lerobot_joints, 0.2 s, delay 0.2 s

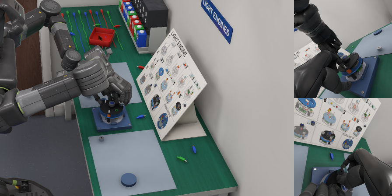R joints 125 9 -113 100 79 -87 119, 519 -23 85, 1 -3 -100, 86 -51 2, 9, tips 15 29 124, 15 64 125, 7 43 73, -10 41 66, -21 39 59. L joints 100 51 -108 131 6 -33 83, 463 24 61, 36 -40 -84, -57 62 -54, 28, tips 15 -17 125, 15 -77 125, 6 -44 75, -10 -40 66, -21 -39 60. Torso joints 179. Base. Camera 164 -1469 1246, 24 76 -60, 97 -25 8
{"right_j1.pos": 125.2, "right_j2.pos": 9.1, "right_j3.pos": -113.3, "right_j4.pos": 99.8, "right_j5.pos": 78.6, "right_j6.pos": -86.7, "right_j7.pos": 119.2, "right_grip.pos": 10, "right_thumb_x.pos": 14.8, "right_thumb_y.pos": 29.3, "right_thumb_z.pos": 124.1, "right_index_x.pos": 15.0, "right_index_y.pos": 64.4, "right_index_z.pos": 125.5, "right_middle_x.pos": 6.5, "right_middle_y.pos": 43.0, "right_middle_z.pos": 73.4, "right_ring_x.pos": -9.7, "right_ring_y.pos": 40.5, "right_ring_z.pos": 65.8, "right_little_x.pos": -21.1, "right_little_y.pos": 38.9, "right_little_z.pos": 59.5, "left_j1.pos": 100.0, "left_j2.pos": 50.5, "left_j3.pos": -107.6, "left_j4.pos": 131.0, "left_j5.pos": 5.6, "left_j6.pos": -33.3, "left_j7.pos": 82.9, "left_grip.pos": 29, "left_thumb_x.pos": 15.1, "left_thumb_y.pos": -16.9, "left_thumb_z.pos": 124.7, "left_index_x.pos": 15.5, "left_index_y.pos": -76.8, "left_index_z.pos": 125.3, "left_middle_x.pos": 6.3, "left_middle_y.pos": -43.6, "left_middle_z.pos": 74.5, "left_ring_x.pos": -10.1, "left_ring_y.pos": -40.2, "left_ring_z.pos": 66.4, "left_little_x.pos": -21.4, "left_little_y.pos": -39.1, "left_little_z.pos": 60.0, "t1.pos": 178.8, "forward.pos": 0.0, "left.pos": 0.0, "turn_left.pos": 0.0}

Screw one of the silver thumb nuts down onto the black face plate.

{"right_j1.pos": 125.2, "right_j2.pos": 8.8, "right_j3.pos": -113.3, "right_j4.pos": 99.4, "right_j5.pos": 78.9, "right_j6.pos": -87.0, "right_j7.pos": 119.4, "right_grip.pos": 3, "right_thumb_x.pos": 15.9, "right_thumb_y.pos": 34.2, "right_thumb_z.pos": 123.4, "right_index_x.pos": 16.3, "right_index_y.pos": 56.9, "right_index_z.pos": 125.6, "right_middle_x.pos": 6.5, "right_middle_y.pos": 43.3, "right_middle_z.pos": 74.1, "right_ring_x.pos": -9.7, "right_ring_y.pos": 40.6, "right_ring_z.pos": 66.0, "right_little_x.pos": -20.9, "right_little_y.pos": 38.9, "right_little_z.pos": 59.5, "left_j1.pos": 100.1, "left_j2.pos": 50.3, "left_j3.pos": -108.0, "left_j4.pos": 130.8, "left_j5.pos": 6.1, "left_j6.pos": -33.3, "left_j7.pos": 82.7, "left_grip.pos": 27, "left_thumb_x.pos": 15.2, "left_thumb_y.pos": -17.0, "left_thumb_z.pos": 124.8, "left_index_x.pos": 15.8, "left_index_y.pos": -72.3, "left_index_z.pos": 125.1, "left_middle_x.pos": 6.3, "left_middle_y.pos": -43.6, "left_middle_z.pos": 74.6, "left_ring_x.pos": -10.2, "left_ring_y.pos": -40.3, "left_ring_z.pos": 66.5, "left_little_x.pos": -21.2, "left_little_y.pos": -39.1, "left_little_z.pos": 60.1, "t1.pos": 178.6, "forward.pos": 0.0, "left.pos": -0.1, "turn_left.pos": 0.0}
